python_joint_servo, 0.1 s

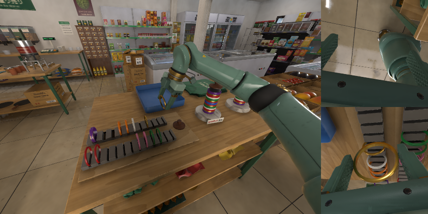R joints 107 41 -71 85 -119 110 93, 617 -189 163, 15 32 -94, -98 -10 -18, 70. L joints 168 68 -129 109 164 -130 84, 433 378 230, -1 0 -100, 0 -100 0, 110. Torso joints 190. Base. Head -20 34. Camera 219 -30 420, 78 -28 -56, -34 -94 0
right.servo_j([1.868, 0.707, -1.243, 1.480, -2.082, 1.924, 1.619])
right.gripper.move(0.070)
left.servo_j([2.936, 1.190, -2.244, 1.906, 2.856, -2.272, 1.462])
left.gripper.move(0.110)
torso.move(0.190)
base.move(0.000, 0.000, 0.000)
head.move(-0.343, 0.591)

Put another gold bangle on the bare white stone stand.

right.servo_j([1.988, 0.797, -1.317, 1.533, -2.118, 2.025, 1.477])
right.gripper.move(0.061)
